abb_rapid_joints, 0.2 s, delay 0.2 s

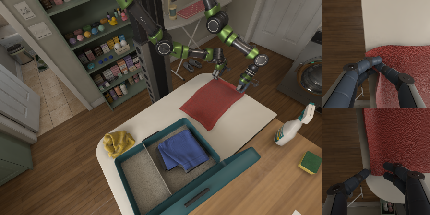R joints -53 21 54 34 -46 124, 375 245 37, 0 0 -100, 3 -100 0, 28, tips 0 -23 145, 12 22 147, -12 22 146. L joints 11 26 44 37 -87 63, 569 251 26, 0 0 -100, -15 -99 0, 0, tips 0 5 144, 12 2 144, -12 -3 146. Torso joints 841. Base. Camera 872 -543 895, -53 27 -81, 60 79 -13
T_ROB_R: MoveAbsJ [-53.2,21.1,53.7,33.5,-46.3,124.4], vmax, fine, tool0;
T_ROB_R: g_MoveTo 28.3;
T_ROB_R: Set_thumb [0.0,-23.2,145.4];
T_ROB_R: Set_index [11.5,22.4,146.6];
T_ROB_R: Set_middle [-11.5,22.1,146.5];
T_ROB_L: MoveAbsJ [11.1,25.8,44.4,37.2,-86.6,62.6], vmax, fine, tool0;
T_ROB_L: g_MoveTo 0.0;
T_ROB_L: Set_thumb [0.0,4.6,144.2];
T_ROB_L: Set_index [11.5,2.2,143.7];
T_ROB_L: Set_middle [-11.5,-2.7,146.1];
Set_torso [841.3];
Set_base [0.0,0.0,0.0];

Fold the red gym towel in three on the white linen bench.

T_ROB_R: MoveAbsJ [-53.2,23.2,47.5,35.9,-43.0,121.0], vmax, fine, tool0;
T_ROB_R: g_MoveTo 28.1;
T_ROB_R: Set_thumb [0.0,-23.1,145.4];
T_ROB_R: Set_index [11.5,22.1,146.5];
T_ROB_R: Set_middle [-11.5,22.1,146.4];
T_ROB_L: MoveAbsJ [11.1,25.8,44.4,37.1,-86.6,62.6], vmax, fine, tool0;
T_ROB_L: g_MoveTo 0.2;
T_ROB_L: Set_thumb [0.0,-25.6,122.9];
T_ROB_L: Set_index [11.5,20.0,132.5];
T_ROB_L: Set_middle [-11.5,22.8,130.7];
Set_base [0.0,0.2,0.0];
